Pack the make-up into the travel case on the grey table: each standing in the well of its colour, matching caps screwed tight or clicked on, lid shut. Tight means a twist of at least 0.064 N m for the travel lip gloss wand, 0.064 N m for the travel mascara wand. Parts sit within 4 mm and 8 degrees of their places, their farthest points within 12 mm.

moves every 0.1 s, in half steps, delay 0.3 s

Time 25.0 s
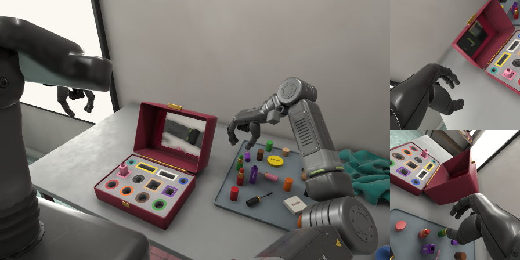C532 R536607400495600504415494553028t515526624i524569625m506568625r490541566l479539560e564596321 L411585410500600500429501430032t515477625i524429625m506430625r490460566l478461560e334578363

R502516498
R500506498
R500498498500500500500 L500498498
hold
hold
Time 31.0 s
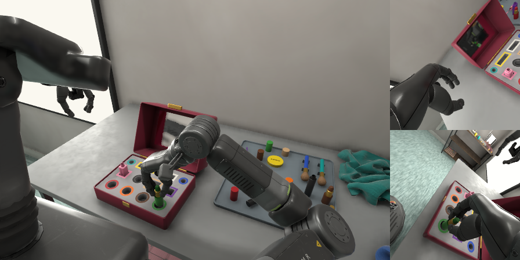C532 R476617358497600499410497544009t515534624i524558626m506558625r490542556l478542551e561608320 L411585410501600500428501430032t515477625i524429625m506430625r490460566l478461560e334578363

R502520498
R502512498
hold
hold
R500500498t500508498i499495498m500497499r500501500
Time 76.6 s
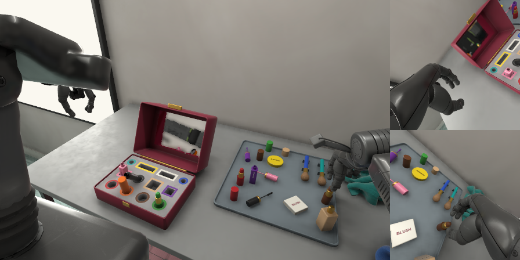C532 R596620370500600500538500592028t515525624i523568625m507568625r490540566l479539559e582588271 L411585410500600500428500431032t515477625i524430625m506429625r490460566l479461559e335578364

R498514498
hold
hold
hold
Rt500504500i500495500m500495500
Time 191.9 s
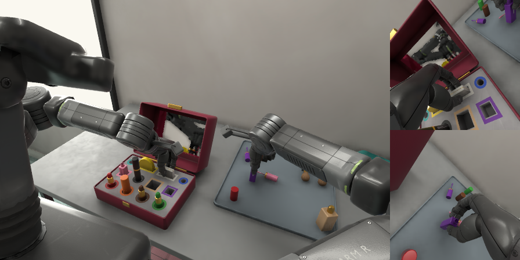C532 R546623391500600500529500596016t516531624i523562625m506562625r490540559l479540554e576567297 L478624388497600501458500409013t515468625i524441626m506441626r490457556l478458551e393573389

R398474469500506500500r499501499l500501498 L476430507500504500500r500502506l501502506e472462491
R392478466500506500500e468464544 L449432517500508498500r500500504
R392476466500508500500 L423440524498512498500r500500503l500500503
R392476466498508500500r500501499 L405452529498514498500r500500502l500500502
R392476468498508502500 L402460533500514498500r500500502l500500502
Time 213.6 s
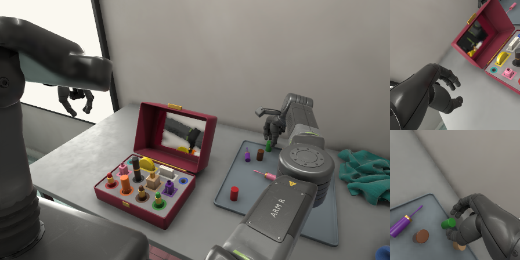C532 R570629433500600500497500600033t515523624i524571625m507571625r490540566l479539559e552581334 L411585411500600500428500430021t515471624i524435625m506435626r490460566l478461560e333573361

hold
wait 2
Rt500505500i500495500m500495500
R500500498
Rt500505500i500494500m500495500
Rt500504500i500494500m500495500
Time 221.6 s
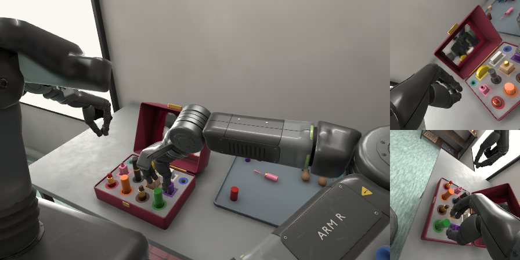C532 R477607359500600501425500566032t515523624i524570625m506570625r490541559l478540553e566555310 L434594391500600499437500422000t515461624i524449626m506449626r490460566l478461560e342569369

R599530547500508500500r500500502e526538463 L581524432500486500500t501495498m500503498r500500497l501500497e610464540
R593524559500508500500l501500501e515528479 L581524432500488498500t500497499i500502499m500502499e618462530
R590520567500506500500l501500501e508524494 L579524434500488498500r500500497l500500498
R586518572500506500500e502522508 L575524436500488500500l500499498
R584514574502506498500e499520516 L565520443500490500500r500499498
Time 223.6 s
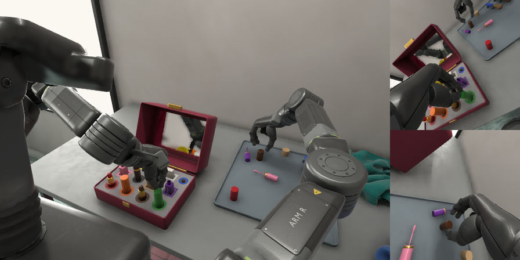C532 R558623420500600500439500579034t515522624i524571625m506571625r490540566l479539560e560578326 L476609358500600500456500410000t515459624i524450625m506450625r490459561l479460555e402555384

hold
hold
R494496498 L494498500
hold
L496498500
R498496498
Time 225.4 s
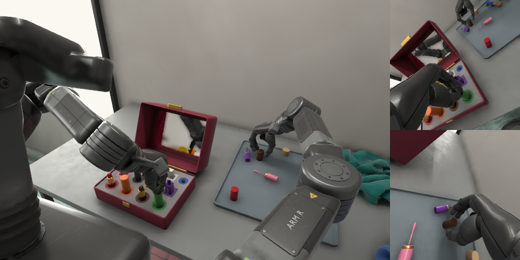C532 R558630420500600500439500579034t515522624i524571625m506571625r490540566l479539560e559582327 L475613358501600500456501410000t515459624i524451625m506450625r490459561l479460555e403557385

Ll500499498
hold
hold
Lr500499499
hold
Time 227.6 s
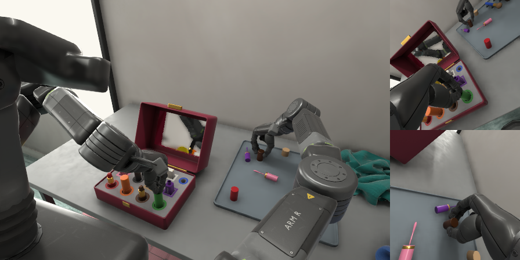C532 R558631420500600500439500579018t515529625i524560625m506562625r490540566l479539560e558583328 L476613358502600500456501410000t514459624i523452625m506452624r490457556l478458551e403558385

R500502502r500500497l501500498
Rr500500497l500500498
hold
R500502502r500500497l500500498
hold
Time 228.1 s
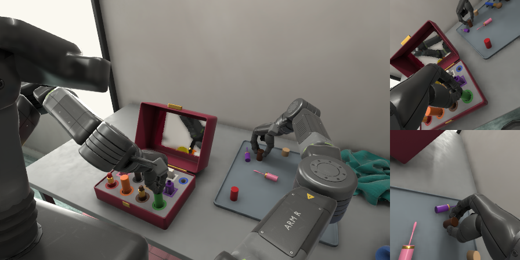C532 R558631420500600500439500579016t515530624i524561625m506562625r490540561l479540556e558583328 L476613358502600500456501410000t514459624i523452625m506452624r490457556l478458551e403558385

Rt500508498r500501498l500501498
R500494502t500510498i499495499m500495498l500501498 L496532500
R500478502t500511497r499501499 L496522500
R490462493m500494498r499501499l500501499 L496510500
R469454478502502500500l500501499e534466458 L496496500
R450452459502504500500i499494498r500501499 L494482500
R431454442500506500500r500501499 L490468501
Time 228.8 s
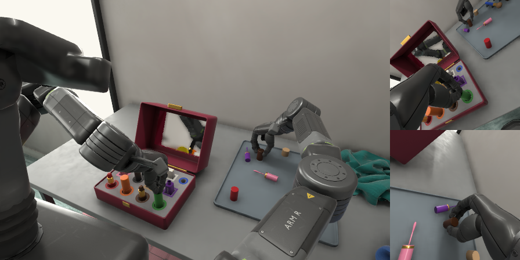C532 R559630420500600500439500579016t515531624i523561626m506562625r490541557l479541552e558582328 L476613358501600500456500410000t514459624i523452625m506451624r490457556l478458551e403558385

R420456434500506500500 L479464511500502500500
R414458432500506500500 L459470528500506500500
R414460434498506502500e520464453 L440474547500510500500
R412460434498506502500e514464459 L427474558500512500500
R414460432498506500500e510466463 L419472564500512500500
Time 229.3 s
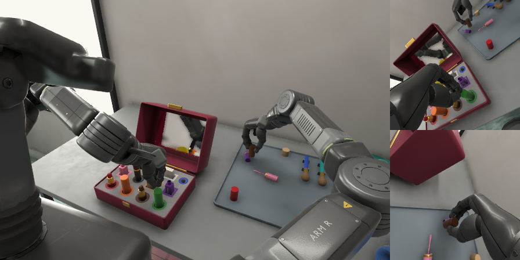C532 R546618409501600501442500582016t515531624i523561625m507561626r490542556l478542551e569573314 L474608359500600500455500411000t515458624i523451625m506451624r490457556l478458551e399555385

R416462432500506500500e506468470 L417472564500512500500t501494498i499503499m500502499r500499499l500500499
R414462434500506500500e501466476 L415470566500512500500t501497500i500501500m500501500r499500500l501501500
R413464436498506500500e495466486 L415472566500512500500m500501500r500501502l501501502
R411466439498506502500e492464492 L417472566500512500500t501497499r500502503l501501503
R411472439498508502500 L417472568500514500500t500498499m500501499r500501503l501501503
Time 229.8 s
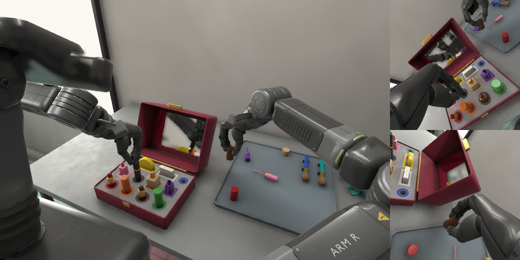C532 R524608392501600501447499585016t515531624i523561625m507561626r490542556l478542551e573564303 L456601374500600500447500415000t515458624i523451625m506451625r490457556l478458551e369561382

R407474441500508500500 L417468568502514500500i499501499r500501503l500501503
R405482445498510500500 L417472564500512502500t500496499i499502499
R399488453500510500500e462448530 L421470564500512502500l500500501
R396500459500512500500 L423472564500512500500
R396512467498512502500 L431474556502512500500e470508471
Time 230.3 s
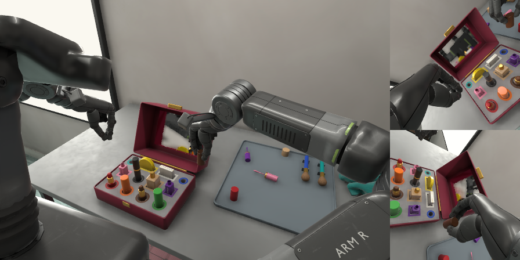C532 R501600376501600501453499588016t515531624i523561625m507561626r490542556l478542551e570554301 L434594391501600500437500422000t515459624i524450625m506450625r490458560l479460554e343569370

R401518475498512502500 L442478545502510500500
R411522481500512502500t500511497i500496499m499494497r500501500 L456482534
R425520484500510500500 L469488524500504502500
R449520489500508500500 L483492513500504502500
R472520493e467490524
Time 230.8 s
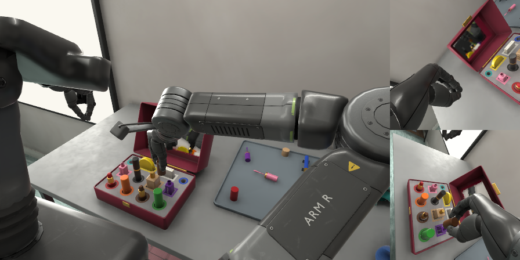C532 R475601367501600500462500592016t515531624i523561625m507561626r490542556l478542551e556541312 L415587407501600500430500429000t515458624i523450625m506450625r490459561l478460555e333573361

R490518495500502502500
R498508496
hold
hold
hold
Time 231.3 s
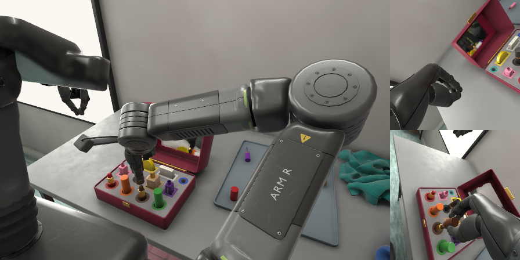C532 R463606365501600501467500594015t515531624i524561626m506561625r490543556l478542551e545537321 L410585411500600499428500431000t515458624i523450625m506450625r490459561l478460555e333573361

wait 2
R504498496 L504496498
hold
L504498496
hold
L502498498
hold
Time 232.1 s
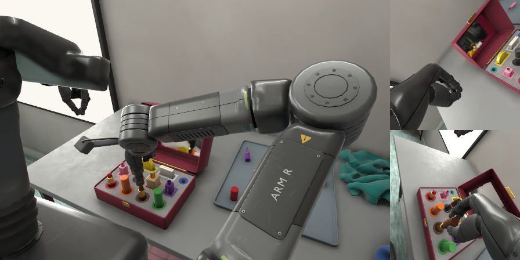C532 R463607364501600500467500594015t515531624i524561626m506561625r490543556l478542551e545538321 L411585411500600499428500431000t515458624i523450625m506450625r490459561l478460555e333573361

R502502498
R502510498502502502500
R502516496
R502516496
R502518498
R502524498t499511497i499495498
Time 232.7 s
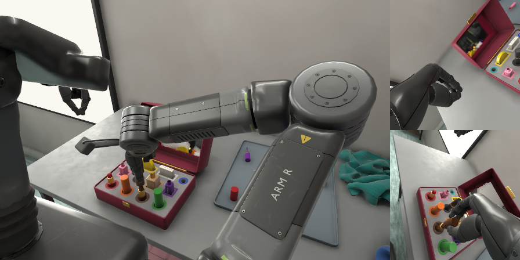C532 R463608365500600501468499595015t515531624i524561626m506561625r490543556l478542551e545538322 L411585411500600499428500430000t515458624i523450625m506450625r490459561l478460555e333573361

R502530498
R500530498
R500522498
hold
hold
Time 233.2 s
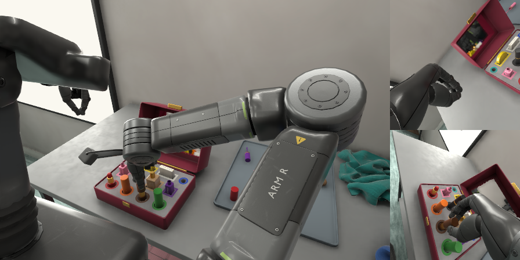C532 R463614364500600501468499595015t514531624i524560625m506561625r490543556l478542551e545541324 L411585411500600499428500431000t515458624i523450625m506450625r490459561l478460555e333573361

hold
R502498498t500505499i500498500m500497499 L511502487500504500500
R502500498t501500500i500499500m500499500 L525508477500508500500
Rt500499500i500501500m500501500 L540514464500514500500
R502496498t500499500i500502500m500502500 L550518453500520500500
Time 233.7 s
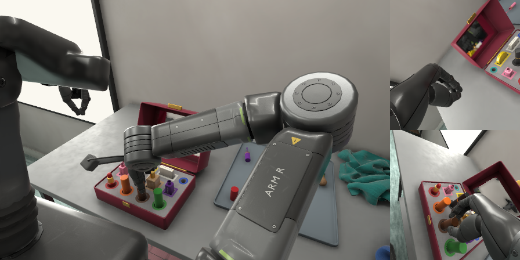C532 R463617364500600501468499595015t514531624i524560625m506561625r490543556l478542551e545543326 L411585411500600499428500431000t515458624i523450625m506450625r490459561l478460555e333573361

R502480498t500498500i500503500m500503500e497486490 L561522443500524500500
R502460498t500498500i500503500m500503500e499476480 L569526436500526500500
R506438498t500492500i500509500m500508500r500499502l500499501e504470470 L573528432500528500500e523494523
R516428501500504500500m500508500r500498506l501498505 L576530430500530500500e529490527
R548434507500510500500t501495500i500506500r500499505l500499504 L578528430500530500500
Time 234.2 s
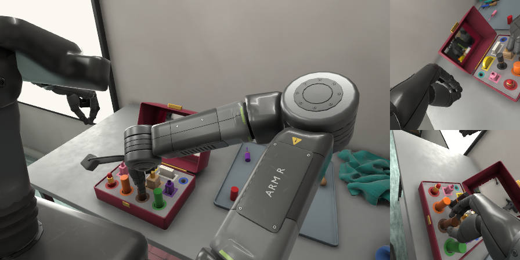C532 R463616365500600501468499595020t514528625i524563625m506564625r490543556l478542551e545542325 L421590401500600499419500441000t515458624i523450625m506450625r490459561l478460555e335574363

R583452516500518500500r500499503l500499503 L578530430500530500500
R605468521500522500500i499501500r500500502l500500502 L577530432500530498500
R611478524498524500500r500500502e555518441 L577528432500530498500
R610484526498524500500r500500502l501500502 L571528434500528500500
R610490530500524500500r500500502 L567526438500526500500
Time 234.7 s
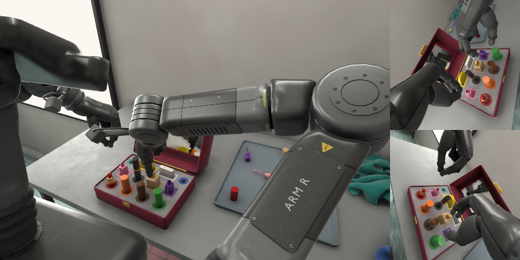C532 R472601366500600501475499597036t515521625i524572625m506572625r490541561l478540555e552537314 L441598384499600500407499464000t515458624i523450625m506450625r490459561l478460555e344572371

R610498536500522498500r500500502l500500502 L557522445500522498500e558498529
R606506541500520498500 L546520458500518498500e547500522
R603512547500520498500r500499501 L527520473500512500500e529504515
R601520549502518500500r500499501 L511520485500506500500e514508507
R597524553502516500500l501499501 L504512494
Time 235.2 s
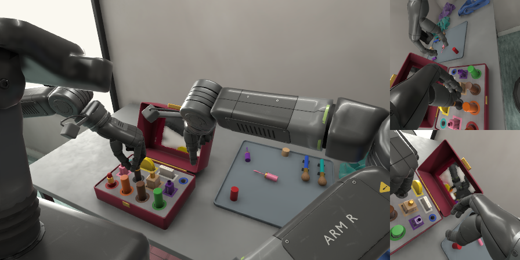C532 R501598375500600500495500600037t515521625i523572625m506573625r490541564l479540558e565544301 L459605368500600500401500488000t515458624i523450625m506450625r490459561l478460555e359572381

R595524553500516498500
R593528555500514498500e505520512
R593532557502514500500
R589532559502514500500
R589534559500514498500
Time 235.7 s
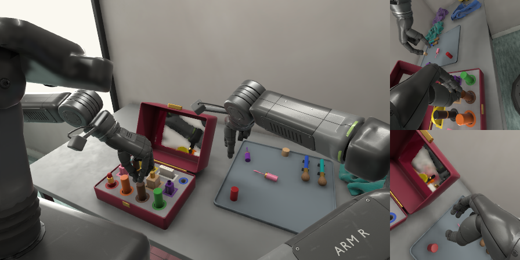C532 R527603388500600500511500599037t515521625i523572625m506573625r490540566l479539560e570552298 L463609364500600500400500494000t515458624i523450625m506450625r490459561l478460555e364573383

R587534562500512498500
R585536560502512500500e490524541
R585536560502512500500e484524545
R585534560502512498500 L498498498
R583534560502512498500
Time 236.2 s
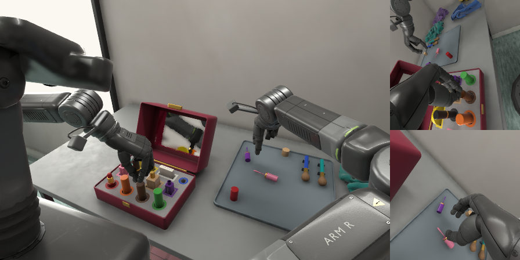C532 R551613404500600499523501597037t515521625i523572625m506573625r490540566l479539560e570559305 L463610365500600500400500493000t515458624i523450625m506450625r490459561l478460555e364573383

R579534558502512500500
R569528551502510500500
R556522543502510498500
R540514530
R523508521502504500500
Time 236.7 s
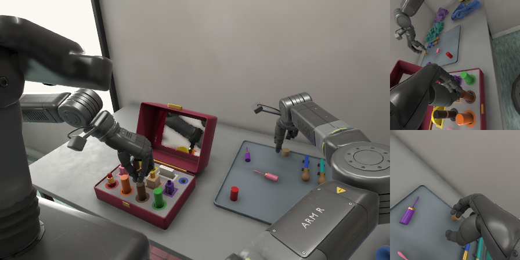C532 R574623419500600500533501594037t515521625i523572625m506573625r490540566l479539560e565567317 L463610365500600500400500493000t515458624i523450625m506450625r490459561l478460555e364573383

R511502509
hold
hold
hold
hold
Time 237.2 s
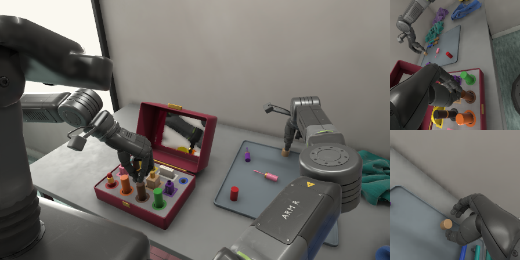C532 R584627427500600500538500592037t515521625i523572625m506573625r490540566l479539560e559575327 L463609365500600500400500493000t515458624i523450625m506450625r490459561l478460555e364573383

hold
R498496498 L498498500
R496494498 L496500500
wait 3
R500516498 L498506498
R500532500 L498514496
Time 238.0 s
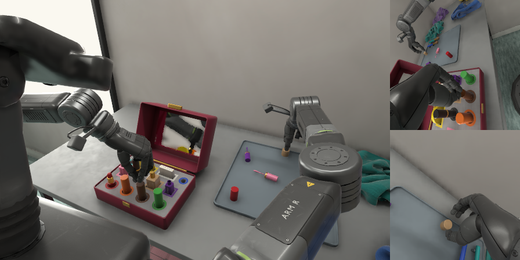C532 R584627427500600500538500592037t515521625i523572625m506573625r490540566l479539560e559574327 L463610365500600500400500493000t515458624i523450625m506450625r490459561l478460555e363573383

R500536500 L498516496
R498528498 L498514498
R498516496 L498514498
L498516498t501495498m500503499
L498522498t501491497i499505498m500505498r500500499l501500499
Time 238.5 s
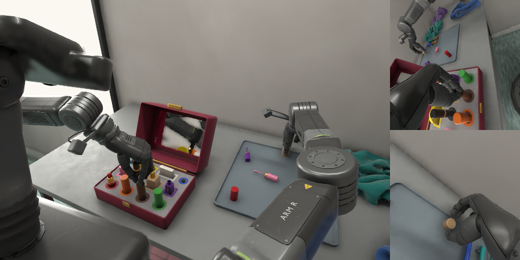C532 R584632427500600500538500592037t515521625i523572625m506573625r490540566l479539560e559577328 L462612365500600500400500493000t515458624i523450625m506450625r490459561l478460555e363574383

L498526500t501489496r500499497l501499498
hold
Lr500499497l500499498
L498526498l500500498
Rm501500500
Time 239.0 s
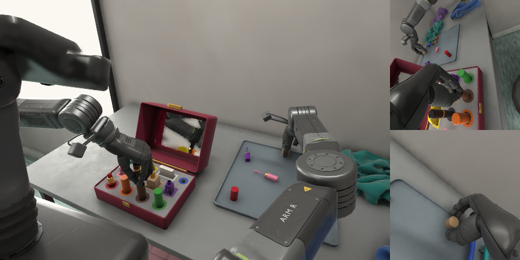C532 R584634427500600500538500592037t515521625i523572625m506573625r490540566l479539560e559579328 L462613364501600500400501493000t515458624i524451625m506451625r490459560l479460554e363575383

hold
Ri501501500 Lr500499499l500499499
hold
R502498502
hold
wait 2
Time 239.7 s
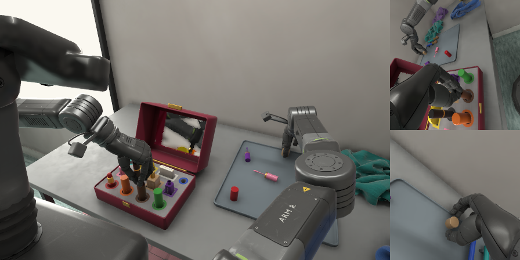C532 R584634427500600500538500592037t515521625i524573625m507572625r490540566l479539560e558579328 L462613365501600500400501493000t515458624i524451625m506451625r490457556l478458551e363576383

Rt500506500i499495500m500496500 L498530498
R500500498 L498532498
Rt500506500i500499500m500495500 L498534498
Rt500505500i500502500m500495500 L498536498
Rt500505500m500495500
Rt500505500m500495500
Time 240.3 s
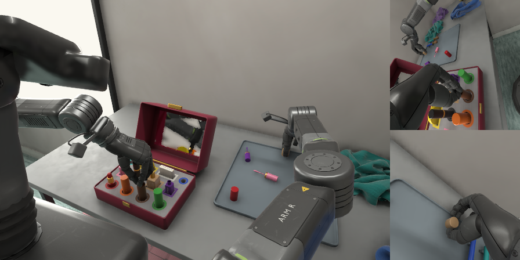C532 R584634427500600501538499592028t515526625i523569625m507568625r490540566l479539560e558579328 L463613365501600500400501493000t515458624i524451625m506451625r490457556l478458551e363576383

Rt500502499i500499500m500499500
Rt500506498i500496500m499498499r500500499l500501499
Rt500510497i500494499m499496498r500500497l500500497
Rt500511497m499494498l501500497
Ri499496499m500493497r500500497l501500497
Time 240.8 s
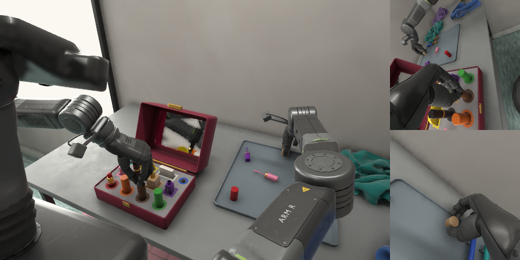C532 R584635427500600501538499592024t515529625i524570625m507565626r490540566l479539560e558579328 L463613364501600500400501493000t515458624i524451625m506451625r490457556l478458551e363576383

Rr500500497l501501497
Rm500493497r500500497
R502500502r500500497l500500498
Rm500493498r500500497l500500498
R500500502
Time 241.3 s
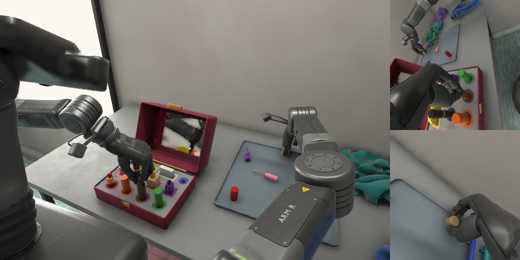C532 R584635427500600500538500592019t516531624i523566625m506565625r490540561l479540555e558579328 L463613364501600500400501493000t515458624i524451625m506451625r490457556l478458551e363576383

hold
Rt499510497r499501498l500501498
hold
R500492500 L496532500
R500474500r500502499l500501499e500480500 L496522500
R488460493 L498510498
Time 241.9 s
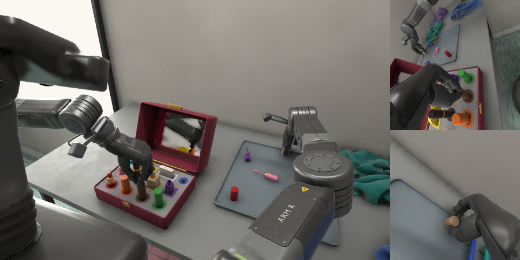C532 R584635427500600500538500592019t516531624i523566625m506565625r490540558l479540552e558579328 L463613364501600500400501493000t515458624i524451625m506451625r490457556l478458551e363576383

R467454480 L498496498
R444456461500498500500 L496482498
R423456448500496500500 L494468500500498500500
R413458440e525448449 L483464511500494500500
R407460439498496500500e518452453 L465468528500486500500
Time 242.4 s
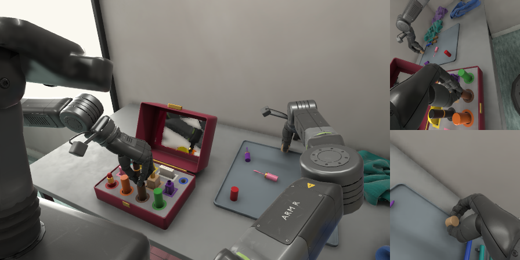C532 R581629426500600500538500592019t515531624i523566625m506565625r490542556l478542551e560573325 L463613365500600500400500493000t515458624i524451625m506451625r490457556l478458551e363575383

R405462439498496500500e514458459 L446472547500480500500
R407464441498496500500e506462466 L433470558500474500500
R407462441498496500500 L425468564500472500500
R407462443498494500500 L423466566500470500500
R405464443 L423468568500470500500t500498499i499501499m500501499r499500499
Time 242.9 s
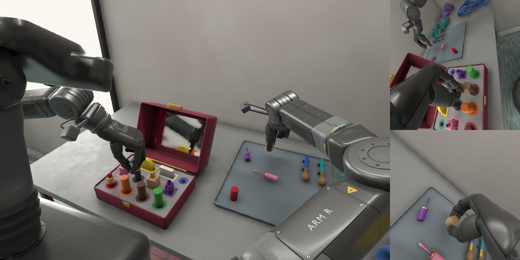C532 R560618411501600501535499594019t515531624i523566625m506565625r490542556l478542551e568560311 L456605370500600500401500485000t515458624i524451625m506451625r490457556l478458551e356573380

R405466445498496502500t499509498i500498500m500492497r500501500e491470488 L425466568502470500500t501498499i500501500m499500500r500501501l501501501
R405468447498496502500e488466493 L425466568500470502500r500501503l501501502e460496466
R403472447498494500500e482466501 L423466568500470502500l501501503
R399472449500494500500e478466507 L425464566500470500500i499502499m500501499r500501503
R397478449500494500500e473468515 L427468562502472500500
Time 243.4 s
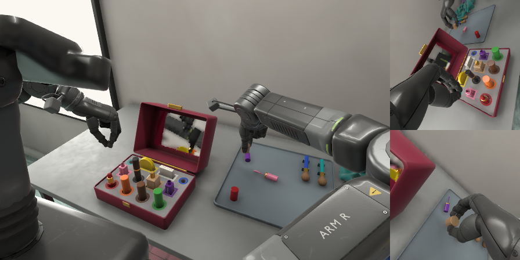C532 R536608396501600501532499595019t515531624i523566625m506565625r490542556l478542551e568552304 L437597388501600500409500459000t515459624i524450625m506450625r490457556l478458551e340574369

R396482455498494500500e465464524 L437470555502476502500t500497499m500502499l500501501
R394490461498494502500e456464532 L448476547500478502500
R392498468498494502500 L462480536500484500500
R390508474500494500500 L471486524500488500500t501497499
R391512480500492500500 L483490515
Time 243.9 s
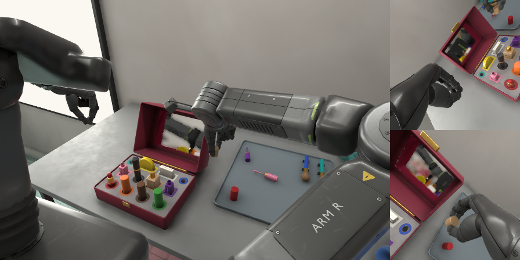C532 R510602384501600501528499596019t515531624i523566625m506565625r490543556l478542551e561542306 L417588404500600500422500438000t515459624i524450625m506450625r490459560l479459554e333573361

R395518483500492502500e429482558 L492496504502496502500
R405520487500494502500e431486552
R421516490500494500500e438492543 L504498496500500500500
R446518493e454498532
R470518496500498502500
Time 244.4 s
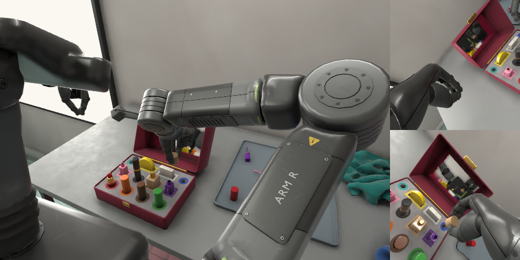C532 R482604378501600500522499598019t515531624i523566625m506565625r490543556l478542551e545535319 L410586411500600500428500430000t515459624i524450625m506451625r490459560l478460555e332573360

R488518495
hold
hold
L500498498
hold
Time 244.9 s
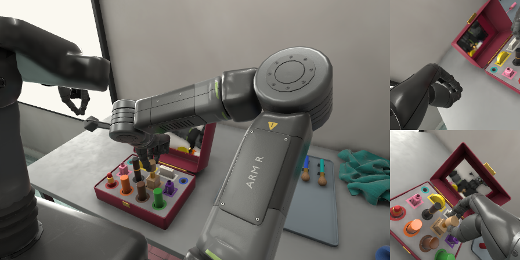C532 R469609376500600500519500598019t515531624i523566625m506565625r490543556l478542551e535535326 L411585411500600500428500430000t515459624i524450625m506451625r490459560l478460555e333573361

hold
hold
L502496496
R502498496 L504496496
hold
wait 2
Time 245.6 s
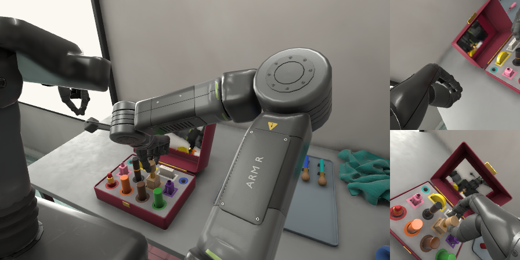C532 R469609376500600500519500598019t515531624i523566625m506565625r490543556l478542551e535535326 L411586411500600499428500430000t515459624i524450625m506451625r490459560l478460555e333573361

R502506498
R504514500
R504518498500500498500
R502516498
R500516498
R500518498
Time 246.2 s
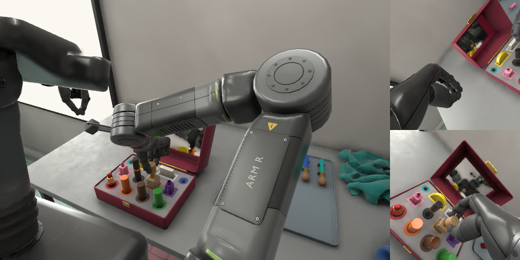C532 R469611376500600500519500598019t515531624i523566625m506565625r490543556l478542551e535535327 L411585411500600500428500430000t515459624i524450625m506451625r490459560l478460555e333573361

R502512496
R502504496
hold
hold
R500500498t499504499i500499500m500496499
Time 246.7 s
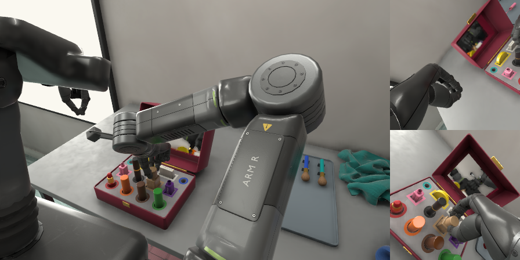C532 R469615376501600500519499598019t515531624i523565625m506565625r490543556l478542551e534537329 L411585411500600499428500430000t515459624i524450625m506451625r490459560l478460555e333573361

Rt500499500i500499500m500499500 L504498496
R502500498i500501500m500501500 L513502489
R502496498t500499500i500502500m500502500 L529506482
R502482498t500499500i500503500m500503500 L545510472500498500500
R502464498t500497500i500504500m500503500 L558512465
R504444498t500493500i500505500m500505500r500498503l500499503 L572516456502496500500
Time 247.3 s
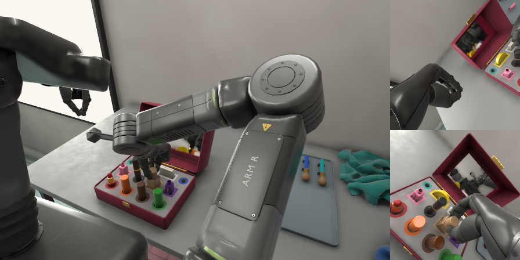C532 R469616376501600500519499598022t515529625i523566625m506566626r490543556l478542551e534538329 L413586410500600499428500430000t515459624i524450625m506451625r490459560l478460555e333573361

R514436497t500494500i500503500r500497504e512476469 L581520450
R544458496i500501500m500502500r500498506l501498506e538488462 L587522445500496500500e546480538
R576486494l500499503e564508457 L591524443e556476541
R598514493e580526456 L591524445500496500500
R602530493r500500502l500500502e582536454 L591524445500496500500
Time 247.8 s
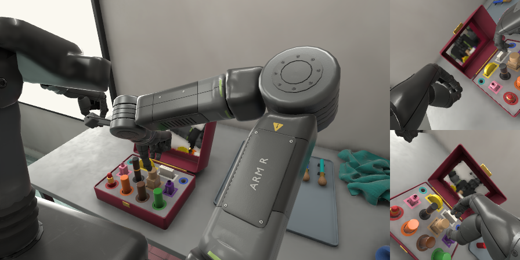C532 R471605376501600501519499598034t515523625i523572625m506572626r490541559l478541553e536534325 L430591400500600500430500429000t515459624i524450625m506451625r490459560l478460555e339571367

R600536493r500500502e576540452 L589522445500496500500
R600538493500500500500r500500502e573546448 L587524445500496500500
R600534495r500500502l501500502e571544440 L585520447
R598536493e563548441 L578522450500498500500
R594534493500500500500e555546439 L558530463500498500500
